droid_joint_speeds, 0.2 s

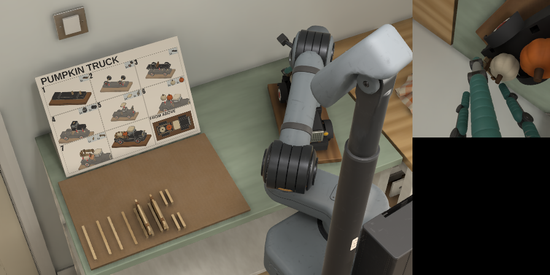R joints -28 76 63 77 97 17 -31, 685 -360 123, 63 -33 -71, -63 32 -71, 76. Torso joints 829. Base. Camera -516 731 1519, 58 -36 -73, -55 -83 -2

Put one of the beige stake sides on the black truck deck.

[0.04, -0.06, -0.51, 0.49, -0.17, -0.01, 0.21, 0.40, 0.000, 0.000, 0.000, 0.00]
